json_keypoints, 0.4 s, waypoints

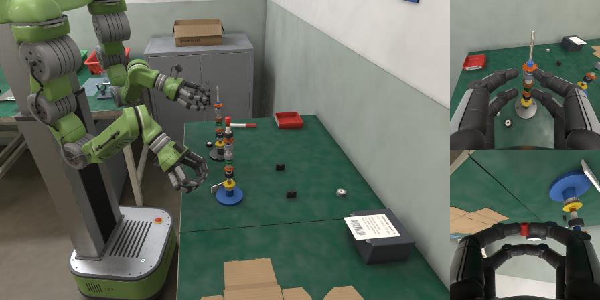R 501 -327 125, 71 -22 -67, 30 95 0, 7, tips 18 -12 130, 18 12 130, -18 5 129, -18 -5 130. L 458 16 227, 92 -7 -38, -7 -100 0, 19, tips 18 18 146, 18 -17 146, -18 -18 146, -18 18 146. Base. Camera 650 -981 678, -10 83 -55, 99 11 -2
{"right": {"points": [416.0, -300.8, 205.7, 497.0, -340.0, 125.2, 505.1, -314.1, 125.2], "thumb": [18.3, -11.5, 130.4], "index": [18.4, 11.6, 130.1], "middle": [-18.4, 4.7, 129.2], "ring": [-18.4, -5.0, 129.5]}, "left": {"points": [347.4, 23.8, 272.8, 456.8, -3.7, 227.3, 459.5, 35.6, 227.3], "thumb": [18.4, 18.0, 146.1], "index": [18.4, -17.4, 145.7], "middle": [-18.4, -18.2, 145.9], "ring": [-18.4, 17.6, 146.2]}, "base": [0.0, 0.0, 0.000]}

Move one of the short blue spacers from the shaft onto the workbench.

{"right": {"points": [416.3, -301.3, 205.5, 498.3, -337.0, 124.9, 504.3, -317.9, 124.9], "thumb": [18.4, 4.5, 119.4], "index": [18.4, -13.4, 110.1], "middle": [-18.4, -19.2, 110.5], "ring": [-18.4, 19.2, 110.5]}, "left": {"points": [395.6, 10.8, 297.7, 505.1, -19.0, 253.0, 508.3, 24.1, 252.9], "thumb": [18.5, 19.5, 146.9], "index": [18.4, -19.9, 146.4], "middle": [-18.4, -19.6, 146.6], "ring": [-18.4, 19.8, 146.8]}, "base": [0.0, -0.1, 0.000]}
